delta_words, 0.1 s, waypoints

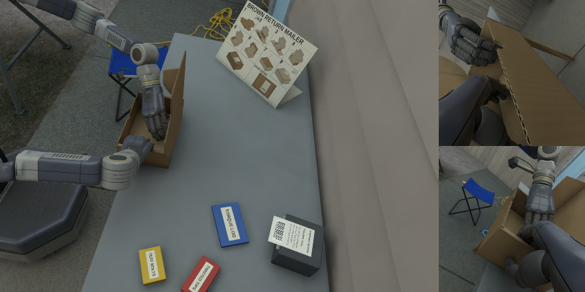R -135 809 573, 3 97 26, 10 -26 96, 16, tips 16 45 120, 21 76 125, 4 77 125, -13 77 121, -28 76 109. L -73 830 727, 45 89 -8, 11 4 99, 89, tips 8 5 124, 17 -100 125, 4 -98 125, -12 -98 122, -28 -99 105. Base. Camera 1663, 12 77 62, 99 -15 0

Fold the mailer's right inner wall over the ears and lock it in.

R right 1 up 1 near 6 tipaway 1 cw 1 close 16t502516492i500482496m501490497r500496499l500498500 L left 1 down 14 away 1 tipaway 1 tipleft 1 close 2t507499501i505503502m500500500r500500500l500501500 B500500500
